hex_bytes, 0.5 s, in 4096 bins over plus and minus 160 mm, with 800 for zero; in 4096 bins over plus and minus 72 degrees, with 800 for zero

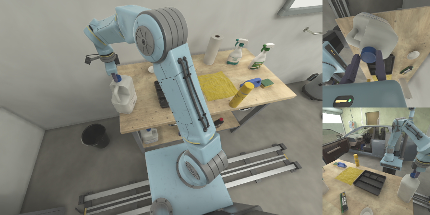R -240 433 497, 0 100 0, -33 0 94, 38. Base. Camera 680, 0 83 55, 100 0 0

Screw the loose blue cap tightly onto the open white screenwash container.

7447ED8348017F8D19FD8800800800
